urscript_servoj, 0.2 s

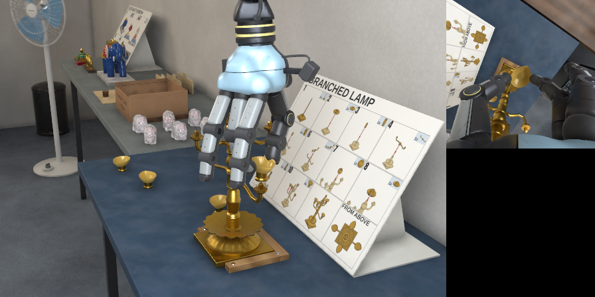R joints -12 33 -25 113 14 35 133, 662 -118 222, 3 -10 -99, -90 -43 1, 36, tips 0 -31 175, 30 95 176, 0 28 178, -30 95 176. Torso joints 573. Base. Camera 293 -820 522, 37 86 -34, 92 -39 1
servoj([-0.2040, 0.5743, -0.4442, 1.9720, 0.2518, 0.6048, 2.3186])
rq_move(195)
set_thumb([0.000, -0.031, 0.175])
set_index([0.030, 0.095, 0.176])
set_middle([0.000, 0.028, 0.178])
set_ring([-0.030, 0.095, 0.176])
set_torso([0.573])
set_base([0.000, 0.000, 0.0000])

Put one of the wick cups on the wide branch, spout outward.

servoj([-0.2030, 0.5844, -0.4414, 1.9794, 0.2607, 0.5845, 2.3216])
rq_move(220)
set_thumb([0.000, -0.020, 0.172])
set_middle([0.000, 0.010, 0.172])
set_base([0.000, 0.000, 0.0001])
